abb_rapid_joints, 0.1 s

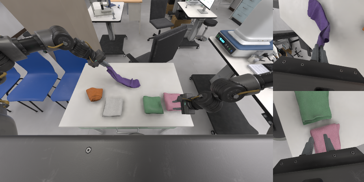R joints 102 53 -143 144 -26 -40 58, 358 -251 883, 31 31 -90, 94 0 33, 34. L joints 93 42 -100 94 -49 5 -18, 627 208 975, 29 -45 -84, -24 82 -52, 3. Torso joints 752. Base. Camera 120 0 1434, 53 0 -85, 0 -100 0
T_ROB_R: MoveAbsJ [101.8,52.9,-143.5,143.5,-26.0,-40.1,58.4], vmax, fine, tool0;
T_ROB_R: g_MoveTo 33.7;
T_ROB_L: MoveAbsJ [93.2,42.4,-100.4,93.9,-48.9,4.5,-17.9], vmax, fine, tool0;
T_ROB_L: g_MoveTo 3.3;
Set_torso [752.2];
Set_base [0.0,0.0,0.0];

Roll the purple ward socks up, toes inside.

T_ROB_R: MoveAbsJ [101.9,52.8,-143.5,143.5,-26.0,-40.1,58.4], vmax, fine, tool0;
T_ROB_L: MoveAbsJ [92.7,42.8,-100.6,93.6,-48.5,5.0,-19.1], vmax, fine, tool0;
T_ROB_L: g_MoveTo 1.5;
